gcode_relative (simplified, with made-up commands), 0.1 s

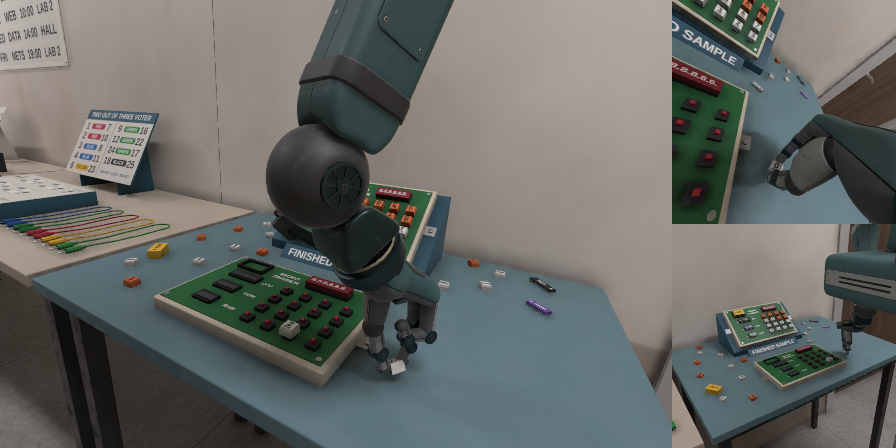R 369 -151 27, -1 0 -100, 88 -47 0, 6, tips 15 31 125, 16 60 126, 7 44 73. Base. Camera 63 -249 272, 82 50 -29, 53 -85 5

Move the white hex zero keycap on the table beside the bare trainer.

G91 G1 X-0.4 Y-0.3 Z0.0 A0.0 B0.0 C0.0 S2.1
